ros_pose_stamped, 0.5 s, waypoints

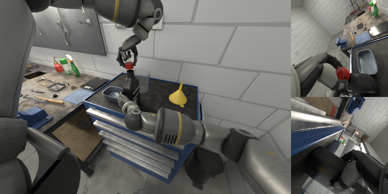R 520 259 1046, 97 10 -24, -10 99 0, 51, tips 13 9 105, 17 73 107, 3 72 106, -11 72 102, -23 73 92. L 551 264 1215, 1 0 -100, 56 -83 0, 33, tips 13 -16 104, 20 -61 105, 5 -61 105, -8 -36 47, -18 -35 43. Camera 181 32 1368, 73 30 -62, 38 -93 0
right_pose: {position: {x: 0.5202, y: 0.2590, z: 1.0457}, orientation: {x: -0.041, y: 0.786, z: 0.032, w: 0.616}}
right_gripper: {position: 0.0505}
right_thumb: {thumb_x: 0.0128, thumb_y: 0.0092, thumb_z: 0.1045}
right_index: {index_x: 0.0170, index_y: 0.0728, index_z: 0.1069}
right_middle: {middle_x: 0.0030, middle_y: 0.0719, middle_z: 0.1057}
right_ring: {ring_x: -0.0106, ring_y: 0.0722, ring_z: 0.1018}
right_little: {little_x: -0.0231, little_y: 0.0726, little_z: 0.0916}
left_pose: {position: {x: 0.5514, y: 0.2644, z: 1.2150}, orientation: {x: -0.956, y: -0.292, z: -0.003, w: 0.000}}
left_gripper: {position: 0.0326}
left_thumb: {thumb_x: 0.0131, thumb_y: -0.0158, thumb_z: 0.1044}
left_index: {index_x: 0.0198, index_y: -0.0606, index_z: 0.1050}
left_middle: {middle_x: 0.0051, middle_y: -0.0614, middle_z: 0.1051}
left_ring: {ring_x: -0.0081, ring_y: -0.0363, ring_z: 0.0468}
left_little: {little_x: -0.0182, little_y: -0.0350, little_z: 0.0430}

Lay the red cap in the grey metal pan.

right_pose: {position: {x: 0.5204, y: 0.2593, z: 1.0452}, orientation: {x: -0.041, y: 0.787, z: 0.033, w: 0.615}}
right_gripper: {position: 0.0520}
right_thumb: {thumb_x: 0.0128, thumb_y: 0.0081, thumb_z: 0.1045}
right_index: {index_x: 0.0170, index_y: 0.0741, index_z: 0.1071}
right_middle: {middle_x: 0.0031, middle_y: 0.0729, middle_z: 0.1057}
right_ring: {ring_x: -0.0107, ring_y: 0.0733, ring_z: 0.1019}
right_little: {little_x: -0.0231, little_y: 0.0736, little_z: 0.0916}
left_pose: {position: {x: 0.5542, y: 0.2776, z: 1.2151}, orientation: {x: -0.973, y: -0.231, z: -0.003, w: 0.000}}
left_gripper: {position: 0.0177}
left_thumb: {thumb_x: 0.0139, thumb_y: -0.0329, thumb_z: 0.1010}
left_index: {index_x: 0.0188, index_y: -0.0522, index_z: 0.1036}
left_middle: {middle_x: 0.0048, middle_y: -0.0524, middle_z: 0.1029}
left_ring: {ring_x: -0.0082, ring_y: -0.0365, ring_z: 0.0465}
left_little: {little_x: -0.0178, little_y: -0.0345, little_z: 0.0439}
